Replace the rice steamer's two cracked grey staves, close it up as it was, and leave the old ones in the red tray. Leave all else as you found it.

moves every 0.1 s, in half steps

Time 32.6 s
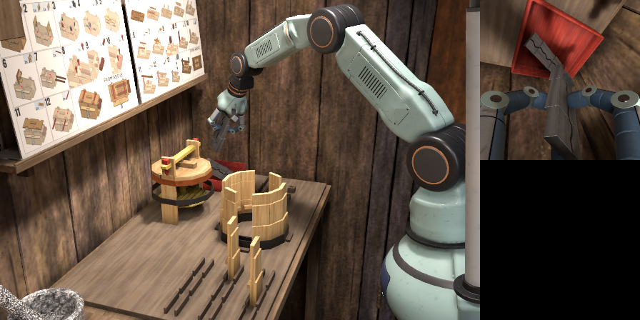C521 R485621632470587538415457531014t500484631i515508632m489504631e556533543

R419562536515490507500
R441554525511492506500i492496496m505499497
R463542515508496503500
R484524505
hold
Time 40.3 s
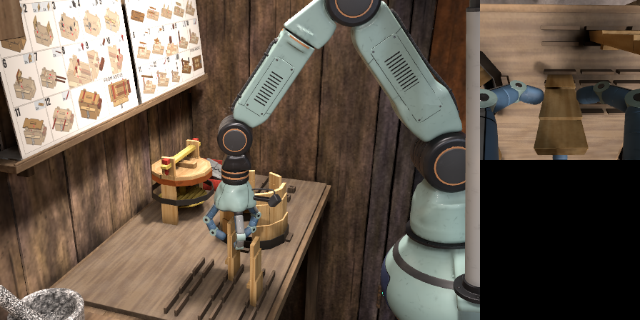C521 R498645497500600500425500434043t500471632i525515633m475515632e553514496

R500508500t500513500i489494499m510494500
Ri489494500m510494500
R500502500t500509500i490494500m510494500
Rt500507500i496497500m505497500
Rt500501501i495497500m500500499
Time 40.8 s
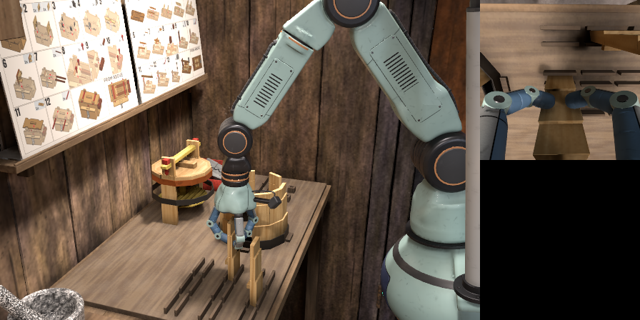C521 R498645497500600500425500434016t500485633i514507633m485509634e552514496

R500496500t500497499i498500499m503498498
R500490500t500499498i496499497m506496496
R500470500t500502497i494498496m509495495
R500448500t500504497i493497495
R504418501m509496495
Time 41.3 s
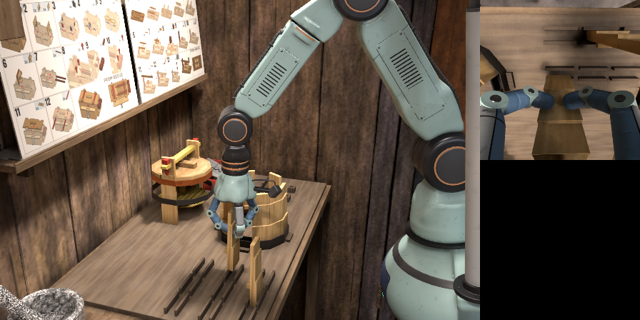C521 R498637497500600500425499434015t500484631i512505632m485508632e556511495

R509392505500498500500t500503498
R523386513501494498500
R540398523500490497500i494500497
R560422536500486497500m508495495
R579444548501482498500
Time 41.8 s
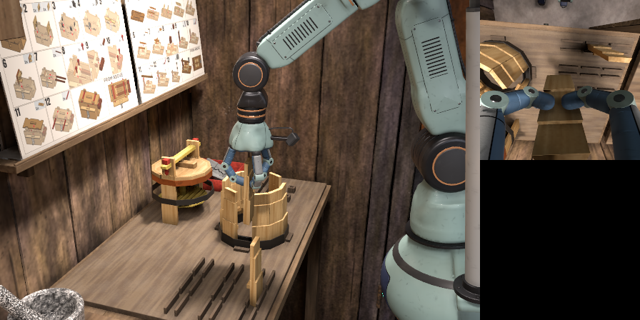C521 R509611503500600500431500428014t500484631i512504631m486508632e579501495

R590458564501478498500
R592464578501476498500
R581466592501474498500i494501497
R569464604501474496500
R554464614501474496500
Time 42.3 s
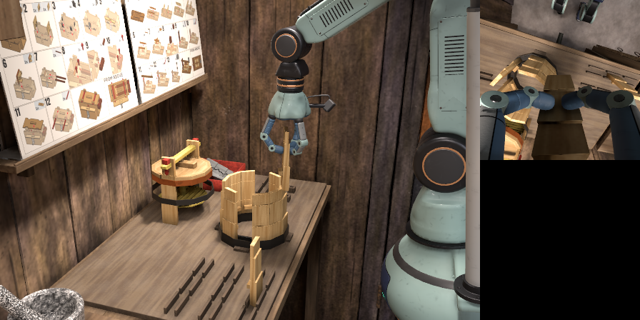C521 R531601526501600499449499414014t500484631i512504631m486508632e598498491

R538468615502476497500
R525482605502478497500
R516502591502482497500
R510534573502486497500
R505564552503490500500
